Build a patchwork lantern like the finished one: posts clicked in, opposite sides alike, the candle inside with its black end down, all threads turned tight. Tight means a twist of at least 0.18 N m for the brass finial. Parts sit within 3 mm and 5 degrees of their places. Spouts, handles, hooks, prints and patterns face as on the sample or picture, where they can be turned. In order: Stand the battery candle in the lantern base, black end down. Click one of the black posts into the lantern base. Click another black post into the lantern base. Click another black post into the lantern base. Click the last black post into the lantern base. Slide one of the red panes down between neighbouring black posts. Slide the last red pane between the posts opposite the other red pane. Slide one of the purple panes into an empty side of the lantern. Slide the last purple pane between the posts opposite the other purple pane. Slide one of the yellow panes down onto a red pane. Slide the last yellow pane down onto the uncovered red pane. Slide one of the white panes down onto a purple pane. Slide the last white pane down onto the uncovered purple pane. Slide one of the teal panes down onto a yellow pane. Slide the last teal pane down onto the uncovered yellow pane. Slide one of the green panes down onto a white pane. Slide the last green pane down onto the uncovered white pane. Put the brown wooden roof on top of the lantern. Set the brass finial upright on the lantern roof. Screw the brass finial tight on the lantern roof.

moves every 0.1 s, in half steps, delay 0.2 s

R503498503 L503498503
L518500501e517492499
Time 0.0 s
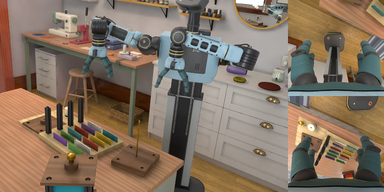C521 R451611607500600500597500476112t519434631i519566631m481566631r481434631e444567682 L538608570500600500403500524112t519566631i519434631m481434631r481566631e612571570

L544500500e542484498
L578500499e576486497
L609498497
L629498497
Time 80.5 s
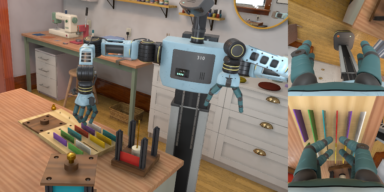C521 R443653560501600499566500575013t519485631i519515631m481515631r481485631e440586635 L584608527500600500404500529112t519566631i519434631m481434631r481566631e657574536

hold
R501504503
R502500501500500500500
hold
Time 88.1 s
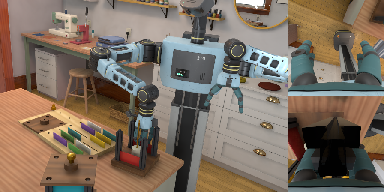C521 R510661533499600500546501589000t519493630i519506631m481507631r481493630e456588584 L584608527500600500404500529112t519566631i519434631m481434631r481566631e657574536

R499502502t500497500i500503500m500503500r500497500
Rt500495500i500505500m500505500r500495500
hold
Rt500498500
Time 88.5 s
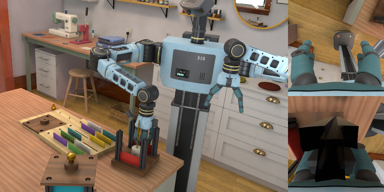C521 R510661533499600499546501589001t519491630i519508632m481509631r481491631e456588584 L584608527500600500404500529112t519566631i519434631m481434631r481566631e657574536

Rt500499500i500504500m500503500r500498500
R501494503
R501472503t500499500r500499500
R501444503r500499500
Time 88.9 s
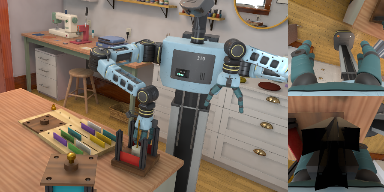C521 R510661533499600499546501589010t519487630i519513631m481513631r481487631e456588584 L584608527500600500404500529112t519566631i519434631m481434631r481566631e657574536

R502410501
R500386500t500499500
R499376502
R494380506500502500500t500499500
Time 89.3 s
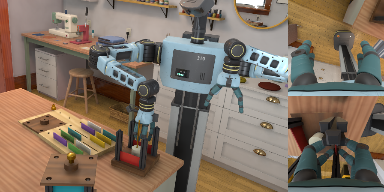C521 R510653533499600499546501589012t519486630i519515631m481514631r481486631e455585585 L584608527500600500404500529112t519566631i519434631m481434631r481566631e657574536

R476402519501506498500
R450430532503508499500m500501500r500499500e472474546
R420466549502510501500e457490572
R399494561502512501500e449504595
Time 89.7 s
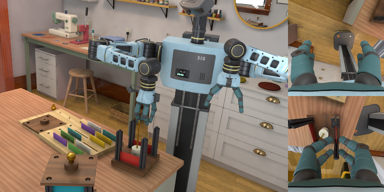C521 R507630535500600499548501588013t519485630i519515631m481514631r481486631e452576591 L585608527500600500404500529112t519566631i519434631m481434631r481566631e657574536

R388516568500514500500
R386528569500512500500t500500501
R388538568502512501500
R389542566502510501500
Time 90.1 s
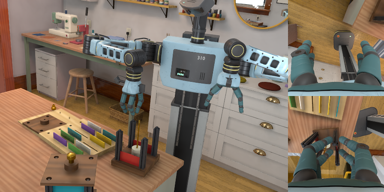C521 R492628543500600499553501585013t519485630i519515631m481515631r481485631e445577604 L584608527500600500404500529112t519566631i519434631m481434631r481566631e657574536

R392546566502510501500
R392552566502510501500
R395558565502512501500
R398564562502512501500
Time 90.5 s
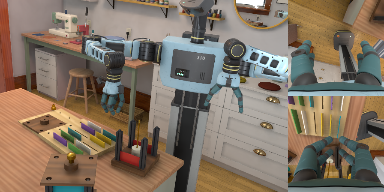C521 R470637556501600499559501580013t519485631i519515631m481515631r481485631e440583630 L584608527500600500404500529112t519566631i519434631m481434631r481566631e657574536

R406572557501512503500
R420578549501510503500
R445572536501508503500
R470558520499506502500
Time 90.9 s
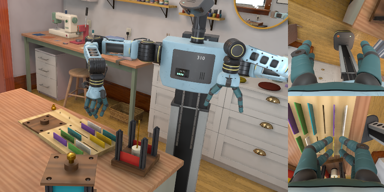C521 R453647566501600499564500576013t519485631i519515631m481515631r481485631e441585642 L584608527500600500404500529112t519566631i519434631m481434631r481566631e657574536

R490534510
R498514503
hold
hold
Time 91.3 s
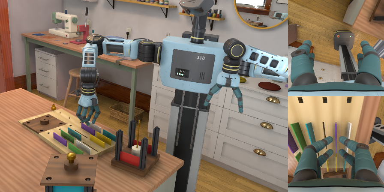C521 R446658570500600499567500574013t519485631i519515631m481515631r481485631e442586645 L584608527500600500404500529112t519566631i519434631m481434631r481566631e657574536

hold
hold
hold
R504498500
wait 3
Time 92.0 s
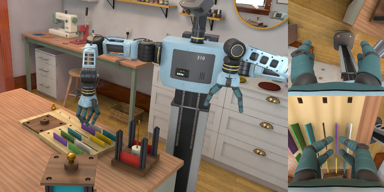C521 R446659570500600499568501574013t519485631i519515631m481515631r481485631e442586645 L584608527500600500404500529112t519566631i519434631m481434631r481566631e657574536

R503516502502500501500
R503532502
R502538501
R502530501t500506500i500494500m500496500r500504500
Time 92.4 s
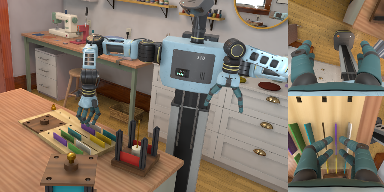C521 R446661570500600500568500574013t519485631i519515631m481515631r481485631e442586644 L584608527500600500404500529112t519566631i519434631m481434631r481566631e657574536

R502518501
R502510501m500496500r500504500
Rt500506499i500494499m500496500r500504500
Rt500506499i500494499m500496500r500504500
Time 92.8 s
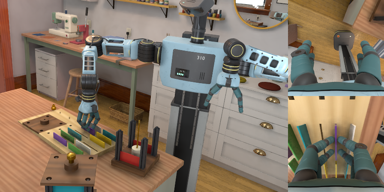C521 R446666570500600500568500574004t519490631i519510631m481512631r481488631e442587643 L584608527500600500404500529112t519566631i519434631m481434631r481566631e657574536

Rt500501500i500499500m500496500r500504500
Rm500495500r500504500
Rt500502499i500498499m500499500r500501500
R503496502t500510496i500486494m500489495r500511495
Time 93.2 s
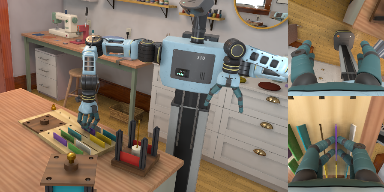C521 R446666570500600500568500574001t519492632i519509632m481509631r481491631e442587643 L584608527500600500404500529112t519566631i519434631m481434631r481566631e657574536

R503476502t500517491i500475486m500478487r500522487
R503452502500498500500t500522487i500468479m500470480r500530480
R509428496502488501500t500521488r500528481
R519416487502474501500r500527482
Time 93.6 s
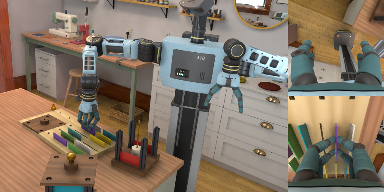C521 R446663570500600500567500574000t519494631i519508631m481507631r481493630e442586644 L584608527500600500404500529112t519566631i519434631m481434631r481566631e657574536

R534416476500464500500t500520489m500472482
R546420464500458500500
R556428458500456500500
R563434453501456498500
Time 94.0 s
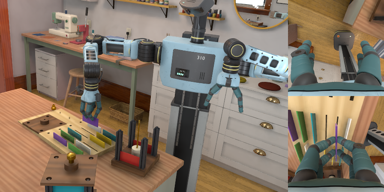C521 R451648566499600500552500585000t519494630i519508631m481507630r481493630e442585642 L584608527500600500404500529112t519566631i519434631m481434631r481566631e657574536

R568438449501456498500e494484430 Le500502500
R571440448500456500500e497480420
R573440444500456500500e500474418
R575442444500456500500e506474412
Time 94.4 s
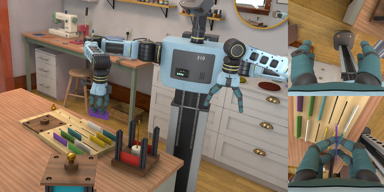C521 R463636557499600500526500596000t519494631i519508631m481507630r481493630e440583630 L584608527500600500404500529112t519566631i519434631m481434631r481566631e657574536

R576444442500456500500e511472410
R578448443498456499500e519472410
R579448441498456499500
R579450441499456497500
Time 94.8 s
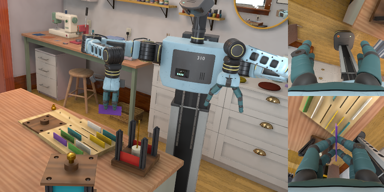C521 R474627548499600501502499600000t519494630i519508631m481507630r481493630e441579618 L584608527500600500404500529112t519566631i519434631m481434631r481566631e657574536

R579454441499458497500
R576458442498458499500
R574464445498456499500
R571470448498456499500
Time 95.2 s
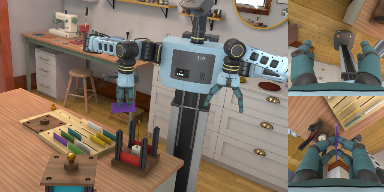C521 R490618535499600501472499596000t519494630i519508631m481507630r481493630e448573598 L584608527500600500404500529112t519566631i519434631m481434631r481566631e657575536

R567476450498456499500
R563482453498456499500
R558492457498456499500
R555502460498458499500
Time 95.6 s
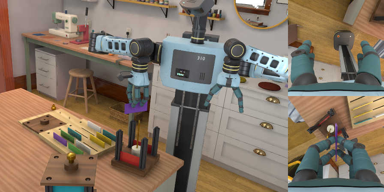C521 R503613525500600500446499584000t519494630i519508631m481507630r481493630e457571585 L584608527500600500404500529112t519566631i519434631m481434631r481566631e657574536

R547512465498458499500
R543522469497456501500
R535538474497456501500e530510471
R529550482498458499500
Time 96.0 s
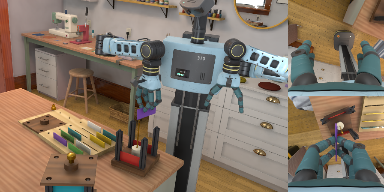C521 R512615518500600500425499566000t519494630i519508631m481507630r481493630e465571577 L584608527500600500404500529112t519566631i519434631m481434631r481566631e657574536

R518554489498464499500
R509548496498474499500
R503532499500484500500
hold
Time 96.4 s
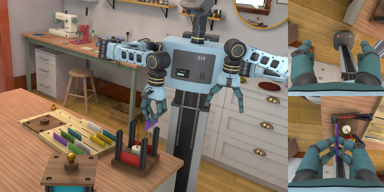C521 R516624515500600500412500547000t519494630i519508631m481507630r481493630e467575574 L585608527500600500404500529112t519566631i519434631m481434631r481566631e657574536

hold
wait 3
R498498503
R497498505
hold
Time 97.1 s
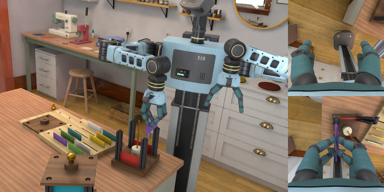C521 R516626515500600500410500545000t519494630i519508631m481507630r481493630e467575574 L584608527500600500404500529112t519566631i519434631m481434631r481566631e657574536

hold
hold
R501502503
R501506503498500499500
R500514504
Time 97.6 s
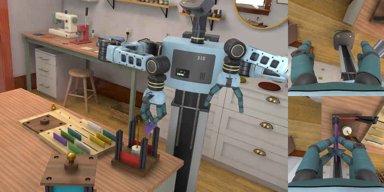C521 R516626515500600500411500545000t519494630i519508631m481507630r481493630e467576574 L584608527500600500404500529112t519566631i519434631m481434631r481566631e657574536

R500520504
R501526503
R501532503
R499550502
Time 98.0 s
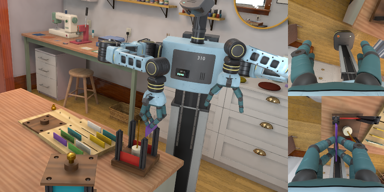C521 R516629515500600499411500545000t519494630i519508631m481507630r481493630e466577574 L584608527500600500404500529112t519566631i519434631m481434631r481566631e657574536

R499572502
R501592503
R501604503
R499602502
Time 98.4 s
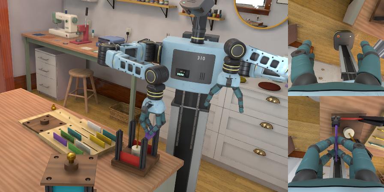C521 R516639515500600500410500545000t519494631i519507631m481507630r481494630e466582574 L584608527500600500404500529112t519566631i519434631m481434631r481566631e657574536

R499590502
R499566502
R501542503
R499520502
